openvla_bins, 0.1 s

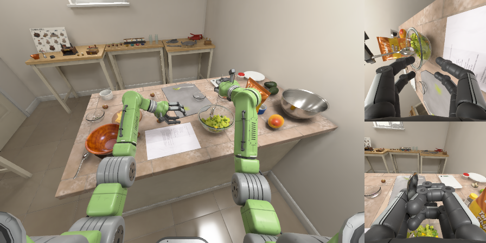R 197 -205 721, -17 -50 85, 98 -19 9, 0, tips 20 26 116, 18 -11 80, -18 -17 86, -18 14 116. L -10 -31 735, 83 25 50, -52 68 52, 42, tips 19 29 147, 18 -29 147, -18 -29 147, -18 29 147. Base. Head 0 45. Camera 647, 0 -71 -71

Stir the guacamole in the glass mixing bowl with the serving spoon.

116 129 128 129 116 129 0 128 128 128 128 126 126 128 128 127 128 128 128 128 128 128 128 128 128 84 128 128 128 128 128 128 128 128 128 128 128 128 128 128 128 128 128
